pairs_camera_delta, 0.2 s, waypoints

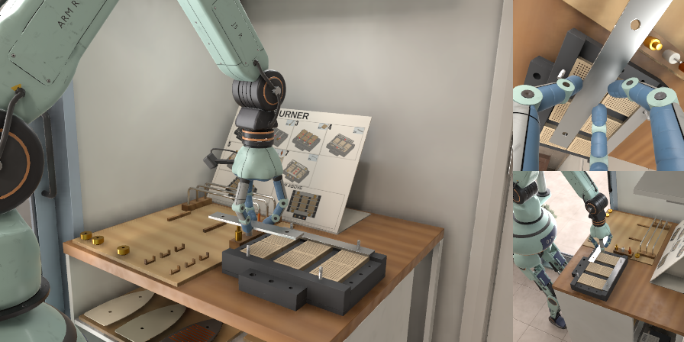R 0 96 913, -2 97 25, 60 -19 78, 29, tips 0 -28 147, 16 10 145, -17 11 145. Base. Camera 405, 2 -97 -24

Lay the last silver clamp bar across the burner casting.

position x=+26 y=+9 z=-44 rotation rx=-0.4 ry=+0.4 rz=+0.0 grip=-16 thumb thumb_x=+0 thumb_y=+17 thumb_z=-7 index index_x=-2 index_y=-11 index_z=-4 middle middle_x=+1 middle_y=-10 middle_z=-3 | base forward=+0 left=+0 turn_left=+0.0
